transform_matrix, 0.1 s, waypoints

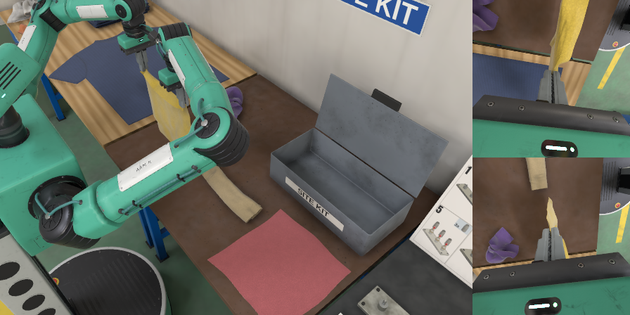R 502 -62 288, -1 0 -100, -100 1 1, 2. L 505 184 290, 1 0 -100, -100 1 -1, 2. Base. Camera 48 -903 1012, 42 56 -71, 78 -62 -2
right matrix: -0.010 -1.000 -0.007 0.502 -1.000 0.010 -0.001 -0.062 0.001 0.007 -1.000 0.288; gripper: 0.002
left matrix: -0.014 -1.000 0.009 0.505 -1.000 0.014 0.000 0.184 0.000 -0.009 -1.000 0.290; gripper: 0.002
base: 0.000 0.000 0.000

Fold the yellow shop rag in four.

right matrix: -0.021 -1.000 -0.016 0.442 -1.000 0.021 -0.008 -0.062 0.008 0.016 -1.000 0.281; gripper: 0.000
left matrix: -0.020 -1.000 0.006 0.449 -1.000 0.020 0.001 0.188 -0.002 -0.006 -1.000 0.283; gripper: 0.000
